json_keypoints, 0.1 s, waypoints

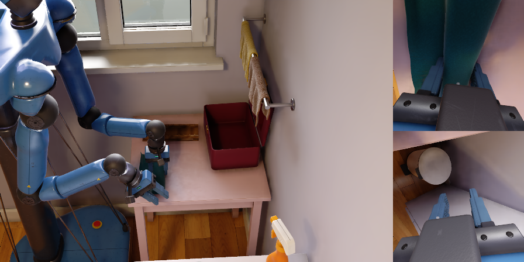R 423 -216 132, 64 1 -77, 77 1 64, 39. L 408 31 15, 0 0 -100, 100 1 0, 49. Base. Camera 495 -1392 1468, 4 75 -66, 100 -5 0
{"right": {"points": [345.8, -216.2, 224.2, 400.1, -215.8, 113.1, 445.4, -215.4, 151.0]}, "left": {"points": [408.1, 30.5, 135.3, 442.1, 30.7, 15.2, 373.5, 30.4, 15.3]}, "base": [0.0, 0.0, 0.000]}

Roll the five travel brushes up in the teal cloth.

{"right": {"points": [345.9, -216.2, 224.6, 400.5, -215.8, 113.9, 445.1, -215.3, 151.1]}, "left": {"points": [406.4, 31.3, 135.3, 440.2, 30.9, 15.4, 373.6, 30.6, 15.2]}, "base": [0.5, -0.1, -0.001]}
